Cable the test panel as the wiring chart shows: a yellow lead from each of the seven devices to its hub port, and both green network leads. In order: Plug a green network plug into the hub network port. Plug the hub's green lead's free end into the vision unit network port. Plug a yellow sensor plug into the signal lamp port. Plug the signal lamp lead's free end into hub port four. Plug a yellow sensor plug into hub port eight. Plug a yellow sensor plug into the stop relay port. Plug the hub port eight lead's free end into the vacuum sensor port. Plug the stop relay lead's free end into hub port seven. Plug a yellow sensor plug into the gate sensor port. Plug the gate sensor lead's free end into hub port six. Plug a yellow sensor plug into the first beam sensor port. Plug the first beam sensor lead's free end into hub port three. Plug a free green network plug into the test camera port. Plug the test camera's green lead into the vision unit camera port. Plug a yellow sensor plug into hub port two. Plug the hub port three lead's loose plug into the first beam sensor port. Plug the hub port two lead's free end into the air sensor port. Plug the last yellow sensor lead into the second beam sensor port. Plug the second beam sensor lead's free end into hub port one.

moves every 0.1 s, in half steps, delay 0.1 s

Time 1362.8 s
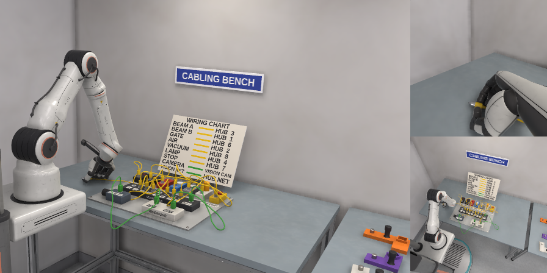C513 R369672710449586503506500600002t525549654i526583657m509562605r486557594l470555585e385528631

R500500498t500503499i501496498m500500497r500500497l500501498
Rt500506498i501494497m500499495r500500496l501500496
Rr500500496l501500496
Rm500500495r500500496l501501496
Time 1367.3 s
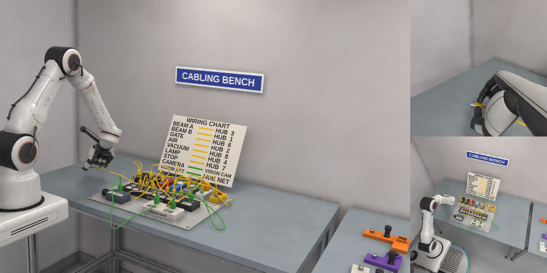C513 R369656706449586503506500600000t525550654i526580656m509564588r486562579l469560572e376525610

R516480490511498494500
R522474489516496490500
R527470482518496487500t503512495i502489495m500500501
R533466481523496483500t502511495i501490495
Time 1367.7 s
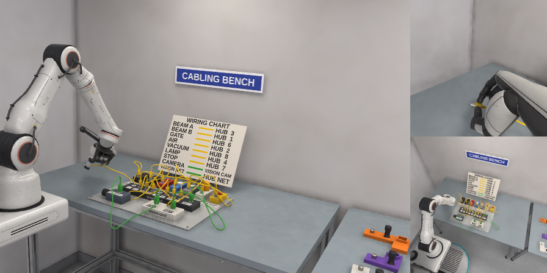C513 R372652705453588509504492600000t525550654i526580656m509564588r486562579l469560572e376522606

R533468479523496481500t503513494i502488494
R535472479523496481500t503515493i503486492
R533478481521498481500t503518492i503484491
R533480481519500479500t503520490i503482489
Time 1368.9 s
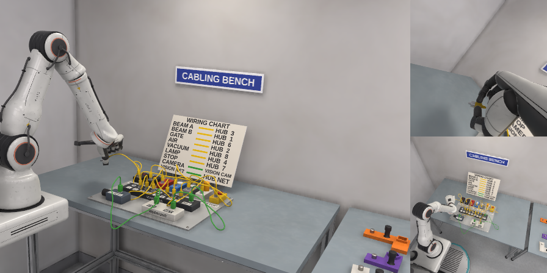C513 R397639695502589546487455588000t525551654i527580656m509564589r486562579l469560572e372512588

R533486481505508468500t504523488i505479488
R531488480502508470500
R531488482500508470500t503521489i504481489
R531488482498510469500i504480488
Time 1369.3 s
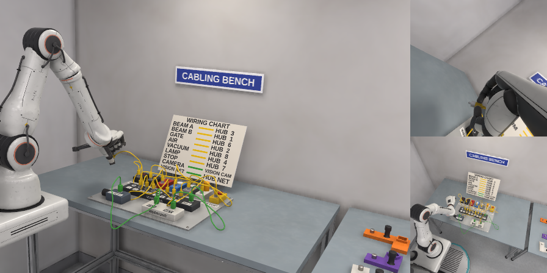C513 R405636691524584549482455587000t525551654i526580656m509564589r486562579l469560572e369510584

R531486482496510469500t503523488
R531488482494510469500i504479487
R531490482494510471500
R529490482492508473500
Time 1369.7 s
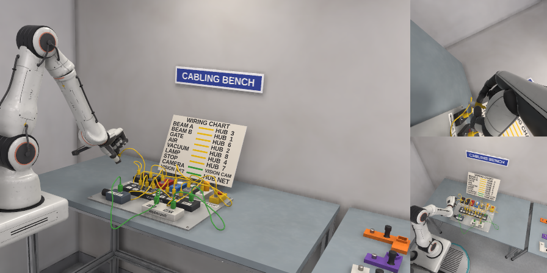C513 R413633688546577544478461590000t525551655i527580656m509564589r486562579l469560572e365508580

R529492484490508472500t503521489i503481488
R529494484488510474500i503480488
R529498484487510476500t503519490i503482490
R529500484487510476500t504522488i504480488
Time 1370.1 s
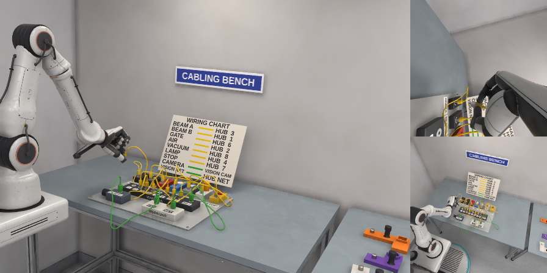C513 R421632684563569536478472593000t525551655i527580656m509564589r486562579l469560572e363508579

R528504486485508476500i504479487
R528508486483508477500t504523488
R526512488483508479500
R522516487485508482500
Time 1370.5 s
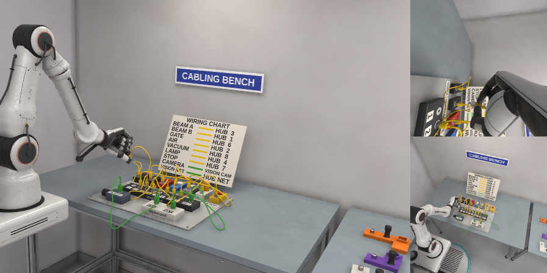C513 R428632680576561524480486597000t526551654i526580656m509564589r486562579l469560572e363508581

R518524488486506484500
R513532492490504488500
R509542495495502493500t503521489i503481489
R505546497t503519490i503483490
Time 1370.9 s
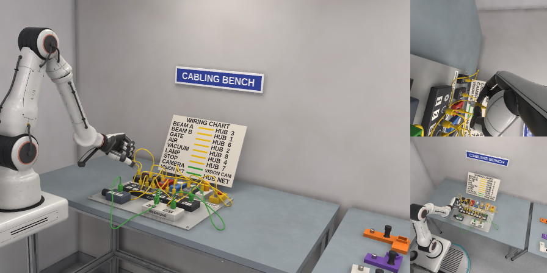C513 R432637678583554515483499599000t526551654i527580656m509564589r486562579l469560572e365510587

R500544498t502514493i501487493m500501498r499501498l500501499
R500536498500500500500t502510495i500490495
R500524498t502511495m500500499r500500499
R500516498t502511495i502491495m500500501r500500501l501499501
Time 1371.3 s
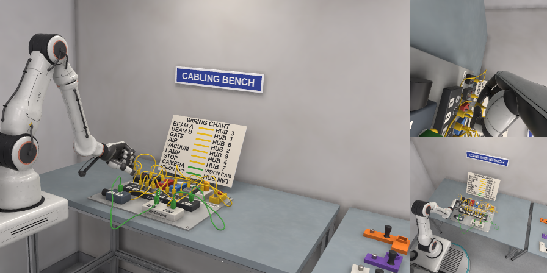C513 R433647678584553514484499599000t526550655i526580656m509565587r485562578l468561571e369515596

hold
Rr500500501
hold
hold
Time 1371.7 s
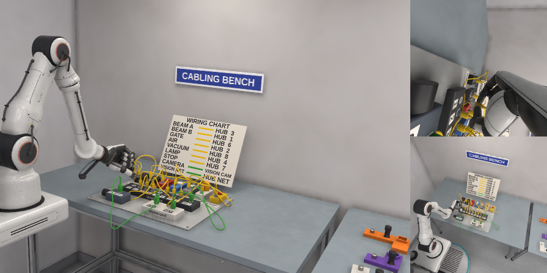C513 R433649678584553514484500599001t526550655i526580657m509565588r486562579l468560572e370516598

R500504498
R498508498
R498512498500500498500
R498514498
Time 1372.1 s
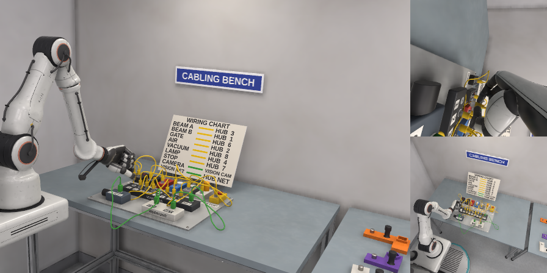C513 R433650678584553514484500599001t526550654i526580657m509565588r486562579l468560572e370517599

R498516500500500498500
R498516500500500498500
R500512498
R501510496
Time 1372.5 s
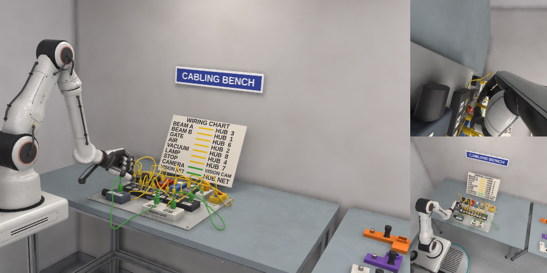C513 R432654678585552514484500599001t526550654i526580657m509565588r486562579l468560572e371519603

R500508498
R500508498
R500508498i502489494m500499501
R500508498
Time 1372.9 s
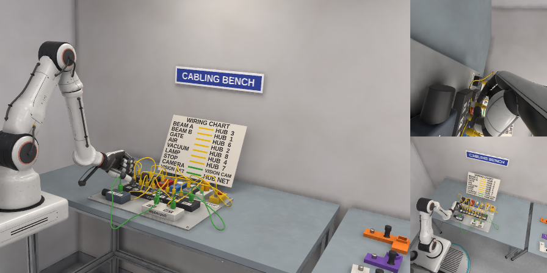C513 R433656678585551514484500599001t526550654i526580656m509565588r486562579l468560572e372521605

R500510498t502514493i502487493
R501510496t503516492i503485492
R501512496t503518491i503483491
R501514496t504521490i504481489
